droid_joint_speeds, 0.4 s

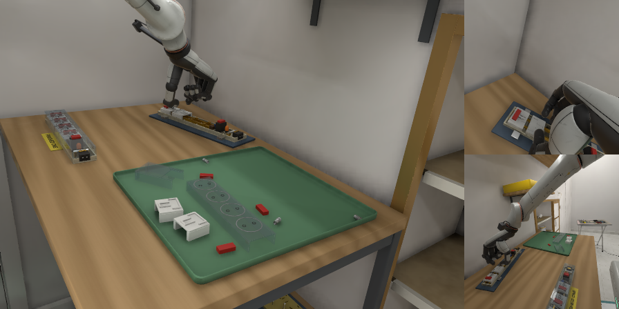R joints -13 23 102 29 27 -38, 681 231 50, -8 20 -98, 95 32 -1, 15, tips 25 41 155, 24 94 157, 9 62 105, -14 57 94, -30 56 84. Torso joints 404. Camera 207 -762 365, 51 77 -38, 85 -53 8

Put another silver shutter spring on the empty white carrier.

[0.28, -0.20, 0.29, 0.19, -0.01, -0.31, 0.95, -0.002, 0.000, -0.001, 0.003, -0.013, -0.003, 0.000, 0.000, 0.000, 0.000, 0.000, 0.000, 0.000, 0.000, 0.000, 0.000]
